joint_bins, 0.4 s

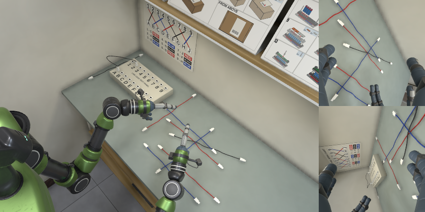R joints -17 2 111 88 -16 95, 640 23 185, 80 51 -31, -24 -21 -95, 122, tips 0 -70 145, 12 69 146, -12 69 146. L joints 6 12 128 41 -66 134, 638 182 235, 71 -15 -68, 47 -61 63, 122, tips 0 70 146, 12 -69 147, -12 -69 146. Torso joints 519. Base. Camera 98 -423 1218, 43 49 -76, 75 -66 0

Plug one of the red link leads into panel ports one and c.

181 134 132 106 28 139 247 128 128 128 128 128 128 128 128 128 123 140 99 138 87 106 247 128 128 128 128 128 128 128 128 128 128 128 128 128
